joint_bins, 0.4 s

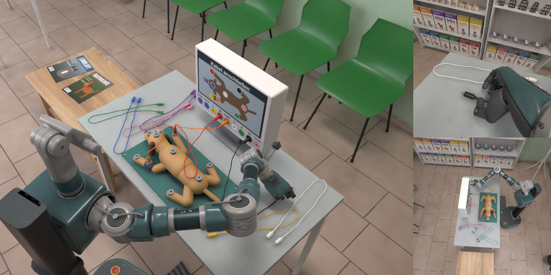R joints 103 60 -123 85 -125 85 -26, 585 -503 32, 42 -19 -89, -39 -92 1, 12, tips 17 28 107, 17 67 108, 6 44 75, -10 41 66, -21 40 59. Torso joints 575. Base. Camera -258 -639 1209, 58 34 -74, 51 -86 0

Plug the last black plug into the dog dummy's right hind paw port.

117 112 122 99 135 109 125 32 128 128 128 128 128 128 128 128 128 128 128 128 128 128 128 128 128 128 128
